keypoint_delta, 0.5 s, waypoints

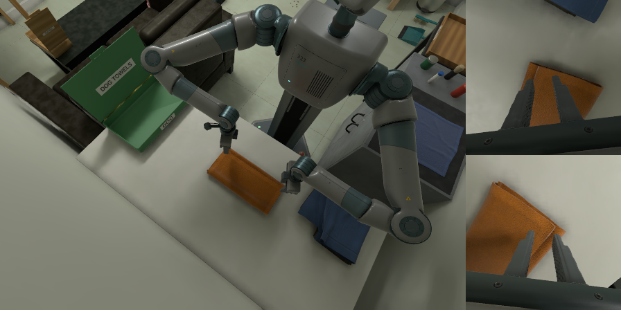R 0 1025 404, -2 99 -10, 14 10 99, 32. L 265 1025 218, -4 100 -4, -13 -4 -99, 32. Base. Camera 1112, 3 94 34, 100 -3 0

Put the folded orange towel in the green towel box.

R486494488528500502489500500 L492494482519504512480498509 B500500500
